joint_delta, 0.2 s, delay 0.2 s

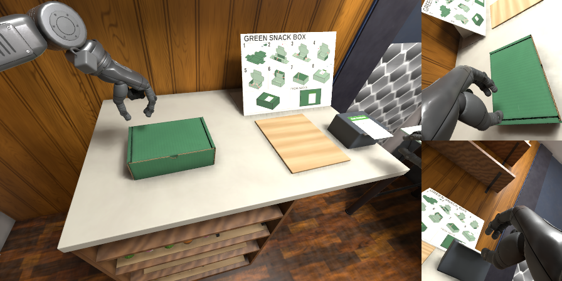R joints 163 137 -121 82 -30 48 91, 377 -662 103, 94 7 -32, 32 -1 95, 24, tips 15 27 124, 24 66 125, 6 66 125, -10 40 66, -22 39 60. L joints 118 24 -99 69 120 -66 -26, 597 54 153, -3 8 -100, -37 93 8, 35, tips 15 -22 125, 23 -72 126, 6 -72 125, -10 -40 66, -21 -39 60. Torso joints 181. Base. Head -14 34. Camera 161 -24 447, 69 -20 -69, -24 -97 4

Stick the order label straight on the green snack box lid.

R527463420414600518373499t500500500i499500500m500500500r500500500l500500500 L502501501502500499501501t500501500i500500500m500500500r500500500l500500499 T499 B500500500
